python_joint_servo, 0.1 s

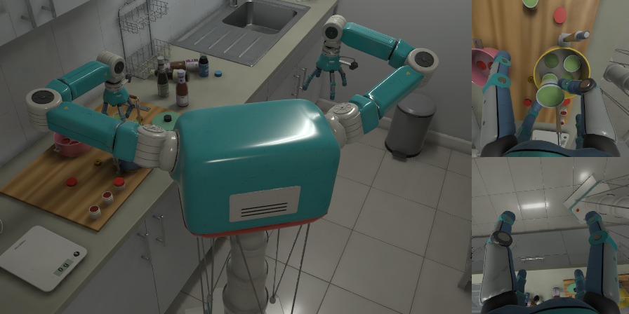R joints 81 88 -56 120 111 -99 -37, 361 -344 299, 0 0 -100, 0 100 0, 126, tips 0 -73 123, 72 0 123, 0 72 123, -72 0 123. L joints 73 83 -65 110 -84 88 -33, 430 374 205, 4 2 -100, 24 -97 -1, 37, tips 0 25 122, 79 0 121, 0 -25 122, -76 0 122. Torso joints 523. Base. Camera -930 267 1167, 74 -17 -66, -21 -98 2
right.servo_j([1.410, 1.536, -0.982, 2.089, 1.931, -1.737, -0.644])
right.gripper.move(0.126)
right.move_thumb(0.000, -0.073, 0.123)
right.move_index(0.072, 0.000, 0.123)
right.move_middle(0.000, 0.072, 0.123)
right.move_ring(-0.072, 0.000, 0.123)
left.servo_j([1.272, 1.441, -1.142, 1.915, -1.460, 1.528, -0.569])
left.gripper.move(0.037)
left.move_thumb(0.000, 0.025, 0.122)
left.move_index(0.079, 0.000, 0.121)
left.move_middle(0.000, -0.025, 0.122)
left.move_ring(-0.076, 0.000, 0.122)
torso.move(0.523)
base.move(0.000, 0.000, 0.000)

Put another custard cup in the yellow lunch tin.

right.servo_j([1.411, 1.536, -0.982, 2.089, 1.933, -1.737, -0.644])
left.servo_j([1.240, 1.364, -1.198, 1.877, -1.533, 1.453, -0.538])
left.gripper.move(0.022)
left.move_thumb(0.000, 0.019, 0.120)
left.move_index(0.078, 0.000, 0.121)
left.move_middle(0.000, -0.016, 0.119)
